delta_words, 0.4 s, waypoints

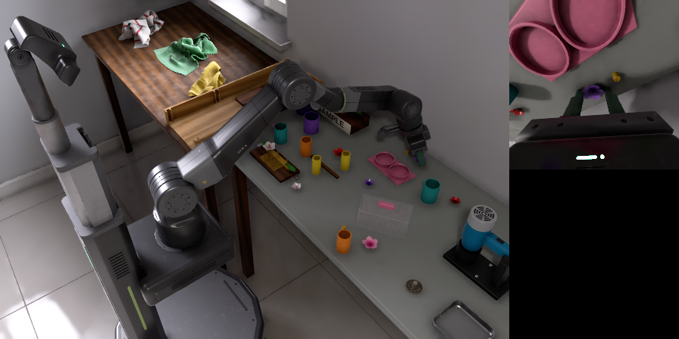R 481 1050 1143, 37 93 1, -3 0 100, 41. Base. Camera 1068, -3 69 73, 100 5 0

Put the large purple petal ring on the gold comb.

R left 27 up 40 near 1 ccw 1 close 5 B500500500
